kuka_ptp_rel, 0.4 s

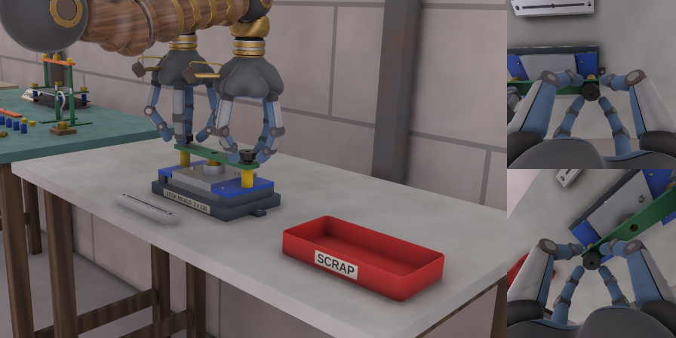R joints 21 6 -28 94 3 -99 1, 578 -203 122, 0 0 -100, 99 11 0, 50, tips 0 -35 179, 35 0 179, 0 34 179, -35 0 179. L joints 8 16 -44 85 11 -96 -10, 577 -7 123, 0 0 -100, -69 72 0, 50, tips 0 35 179, 35 0 179, 1 -34 178, -35 0 179. Torso joints 644. Camera -178 -999 392, 67 69 -27, 72 -69 2

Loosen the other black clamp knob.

R: PTP_REL {A1 -2.91, A2 -0.30, A3 3.23, A4 0.04, A5 -0.61, A6 0.26, A7 41.40}
R: GRIP(49.3)
L: PTP_REL {A1 5.86, A2 2.17, A3 -8.82, A4 -0.24, A5 3.44, A6 0.76, A7 -39.05}
L: GRIP(49.7)
SET_torso({t1 1.0})
